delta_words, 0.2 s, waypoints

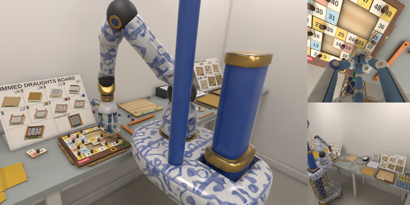R -203 470 844, 0 100 0, 83 0 56, 6, tips 0 -10 145, 9 5 146, -11 6 146. Base. Camera 542, 1 36 93, 100 -3 0

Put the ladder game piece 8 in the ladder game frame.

R right 1 down 16 near 14 cw 1 close 6t500512494i486492491m514492492 B500500500
